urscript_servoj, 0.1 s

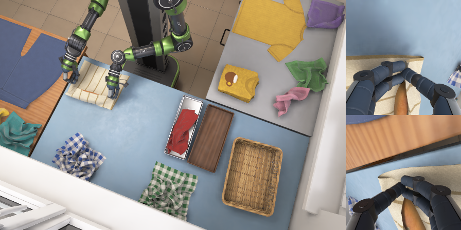R joints 5 -35 118 -21 -14 -149, 409 -253 40, 52 0 -85, -82 26 -50, 0, tips 0 -5 144, 12 5 146, -12 4 146. L joints -55 -18 108 -68 -59 -100, 410 9 39, 52 0 -85, 85 5 52, 0, tips 0 6 143, 12 -6 145, -12 -6 145. Torso joints 627. Base. Camera 667 463 1268, -22 -7 -97, -35 94 1
servoj([0.0857, -0.6034, 2.0667, -0.3731, -0.2469, -2.6073]) # right
rq_move(255) # right
set_thumb([0.000, -0.005, 0.144]) # right
set_index([0.012, 0.005, 0.146]) # right
set_middle([-0.012, 0.004, 0.146]) # right
servoj([-0.9517, -0.3094, 1.8819, -1.1843, -1.0224, -1.7539]) # left
rq_move(255) # left
set_thumb([0.000, 0.006, 0.143]) # left
set_index([0.012, -0.006, 0.145]) # left
set_middle([-0.012, -0.006, 0.145]) # left
set_torso([0.627])
set_base([0.000, 0.000, 0.0000])

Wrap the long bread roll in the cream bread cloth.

servoj([0.0974, -0.6090, 2.0544, -0.3371, -0.2130, -2.6394]) # right
set_index([0.012, 0.004, 0.146]) # right
set_middle([-0.012, 0.003, 0.146]) # right
servoj([-0.9600, -0.3114, 1.8676, -1.2097, -1.0238, -1.7251]) # left
rq_move(254) # left
set_thumb([0.000, -0.006, 0.137]) # left
set_index([0.012, 0.002, 0.141]) # left
set_middle([-0.012, 0.003, 0.142]) # left
set_base([0.000, 0.000, -0.0002])
